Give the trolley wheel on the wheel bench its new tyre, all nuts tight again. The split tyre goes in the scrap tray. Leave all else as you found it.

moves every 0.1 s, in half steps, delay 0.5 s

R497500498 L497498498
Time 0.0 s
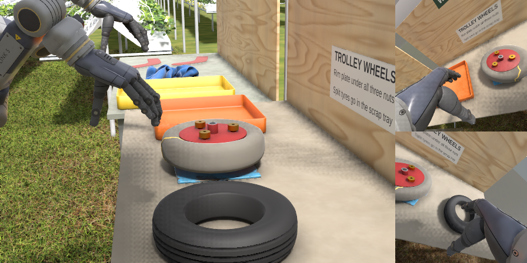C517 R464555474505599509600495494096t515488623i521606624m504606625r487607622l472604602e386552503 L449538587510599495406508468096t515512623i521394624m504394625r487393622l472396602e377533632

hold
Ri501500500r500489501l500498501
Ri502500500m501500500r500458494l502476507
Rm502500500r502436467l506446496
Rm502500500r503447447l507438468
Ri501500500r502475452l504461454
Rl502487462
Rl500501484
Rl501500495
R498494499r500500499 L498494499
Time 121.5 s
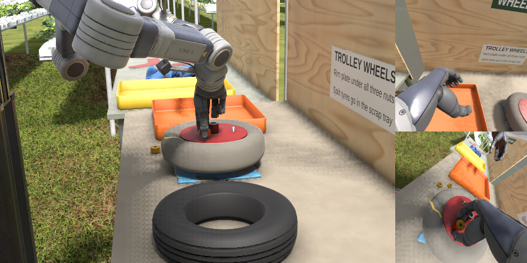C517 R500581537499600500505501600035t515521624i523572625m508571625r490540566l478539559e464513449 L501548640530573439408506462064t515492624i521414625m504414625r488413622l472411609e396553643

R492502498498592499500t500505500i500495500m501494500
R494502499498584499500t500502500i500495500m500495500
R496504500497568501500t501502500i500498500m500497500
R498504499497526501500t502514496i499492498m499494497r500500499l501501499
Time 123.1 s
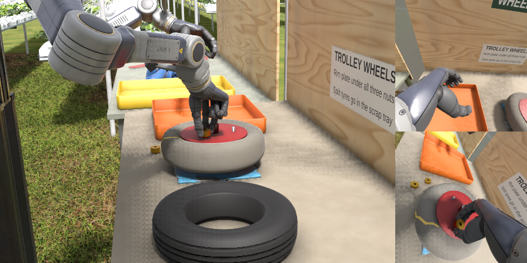C517 R501581537499600500539501592019t516530624i523563625m506564625r490540560l479540554e455518445 L501549640530573439408506462064t515492624i521414625m504414625r488413622l472411609e397553643

R499500502500380500500
R499500502500378500500e581476599
R499500502502378501500t501528489r500502499l500500499
R498500503502378501500e559472605
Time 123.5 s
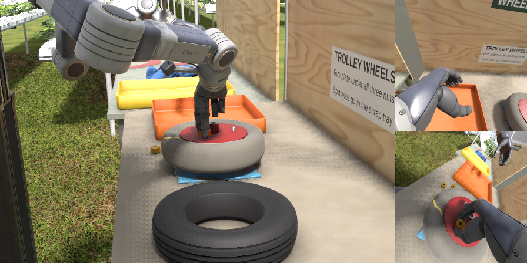C517 R501581536499600499479500598019t516530624i523564625m506565625r490541557l478541552e464515450 L501548640530573439408506462064t515492624i521414625m504414625r488413622l472411609e397553643

R498500503500380500500
R496502502500386500500t501520493i498489497m500491497e536470589
R496500502500408500500t500506498i499497499m500497499r500499500
R496500502500440500500t500499500i500501500m500501500
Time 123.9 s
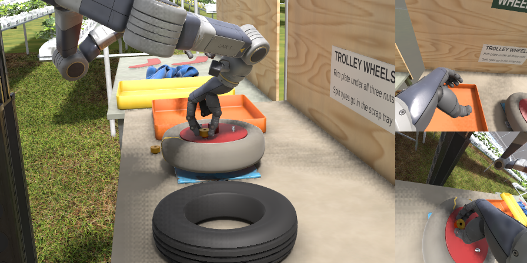C517 R501581536500600500416500555019t514530624i524563625m506565625r490542556l478542551e480512467 L501549640530573439408506462064t515492624i521414625m504414625r488413622l472411609e397553643

R496502502500492500500t500498500i500502500m500502500
R496502500502540501500t499497500i500503500m500503500
R497500498502580501500t499495500i500504500m500504500r500500501l500500501e485518454
R499498497500606500500t500492500i500507500m500505500r500499504l500499503
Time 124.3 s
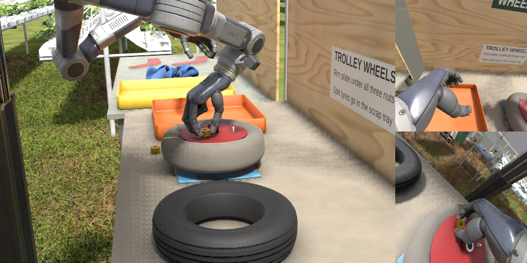C517 R502581537500600500407500463019t514530624i524563625m506565625r490543556l478542551e491506486 L501549641530573439408506462064t515492624i521414625m504414625r488413622l472411609e396553643

R498498496499618502500t500495500i500505500r500499503e462526415
R495498497499618502500t501497500r500499506l501498505
R497498498500618500500l501499503e436528404
R497498498501618498500l501498504e426522405
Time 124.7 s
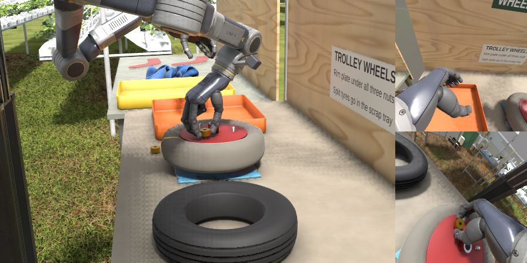C517 R501581537500600501405500469025t514527624i524567625m506568625r490542556l478542551e491506488 L501549641530573439408506462064t515492624i521414625m504414625r488413622l472411609e396553643

R496498500500618500500r500500502l501499503
R496498502500616500500r500500502e424508425
R499496502500602500500r500500502l500500502
R500496500500588500500r500500502
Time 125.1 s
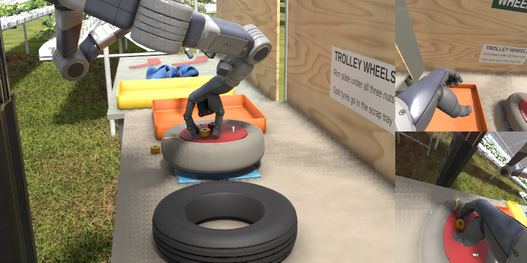C517 R501581537500600500415500553036t515521624i524572625m506572625r490541561l478540555e483512471 L501549641530573439408506462064t515492624i521414625m504414625r488413622l472411609e396553643

R503498499500582500500e455510473
R508502498500580500500m499503501e453534486
R507504500498578499500
R503504499497580501500t500504500i500495500m500498501
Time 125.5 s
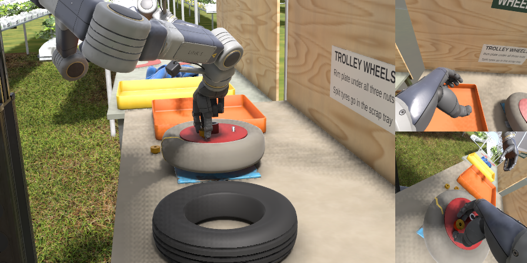C517 R501581537500600500486500599036t515521624i524573625m506572625r490541564l479539558e466515452 L501549640530573439408506462064t515492624i521414625m504414625r488413622l472411609e396553643

R497502498497586501500t500511500i500489500m500491500e440600539
R492500498498592499500t500504500i499498500m500498500
R494500499498586499500t501514497i499494499m500494498r500500498l501501498
R496504500498570499500t503522493i498492497m500491496r500500497
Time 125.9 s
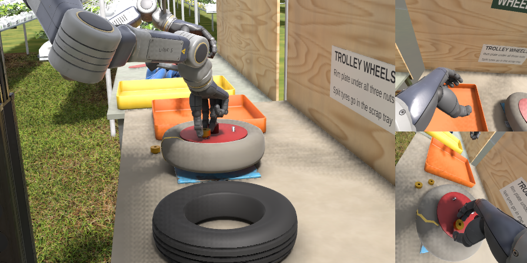C517 R501580537499600501539500592035t515521624i524573625m506570624r490541566l478539559e455518445 L501548640530573439408506462064t515492624i521414625m504414625r488413622l472411609e397553643

R498504499497532501500t503530489i498485495m499484494l501501497
R499502497497482501500r500500497
R502502497497442501500t504528489r500500497l500500498
R502500497497416501500m500488495l500500498
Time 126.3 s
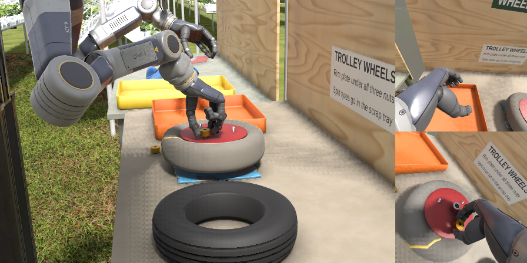C517 R501580537499600501586500551024t515527624i524565625m506566625r490541566l478539560e443537453 L501549641530573439408506462064t515492624i521414625m504414625r488413622l472411609e397553643

R501500498497408501500r500500497l500500498
R500500500500412500500l500501498
R500500500500418500500
R499500502500422500500t501528488r500501497l500501498
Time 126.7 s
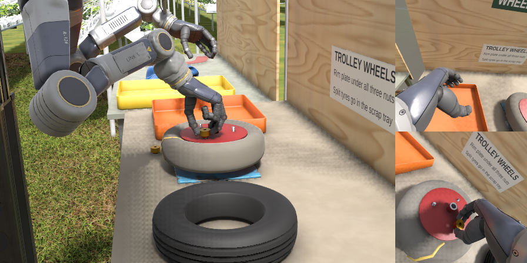C517 R501580537500600501593500536019t515530624i523564624m505564624r490541562l479540556e440544459 L501549641530573439408506462064t515492624i521414625m504414625r488413622l472411609e397553643

R499500502500422500500
R499500502503420499500
R496502502503416499500t500528489r499501499l500501498
R497502501500402500500
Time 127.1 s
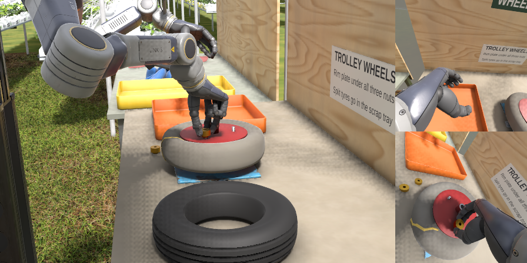C517 R501580537499600500553501585019t517530624i523564624m505564624r490541559l479540554e451523446 L501549640530573439408506462064t515492624i521414625m504414625r488413622l472411609e397553643

R497502501500386500500e579496575
R499504502500378500500
R499504502500378500500e582480600
R497502501499378502500t499528489r500501499
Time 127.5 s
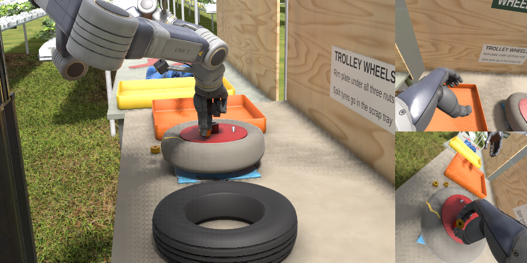C517 R501580537500600500506500600019t517530623i523564624m506564624r490542557l478541552e462513447 L501549640530573439408506462064t515492624i521414625m504414625r488413622l472411609e396553643

R497502501499378502500e561474608
R497504501500378500500
R497504501500382500500e536470589
R497504501499404502500
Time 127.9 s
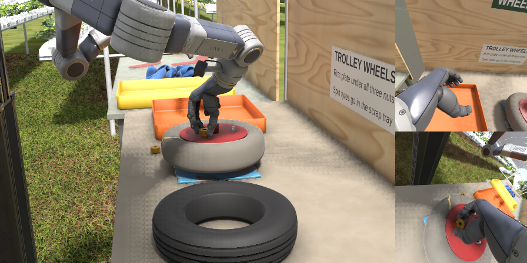C517 R501580537500600500425500566019t516530623i523564624m506564624r490542556l478542551e476513461 L501549641530573439408506462064t515492624i521414625m504414625r488413622l472411609e396553643

R497504501499432502500
R496502500499464502500
R496498500
R496496500500496500500
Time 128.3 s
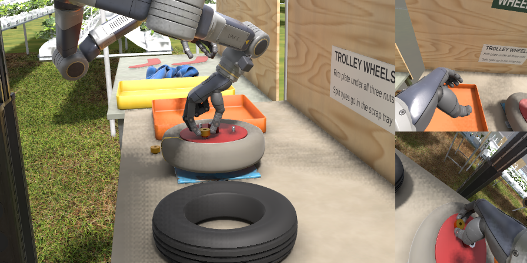C517 R502580537500600501400500493019t515530623i523564624m506564624r490543556l478542550e489508482 L501549641530573439408506462064t515492624i521414625m504414625r488413622l472411609e396553642

R496496500
R496496500
hold
hold
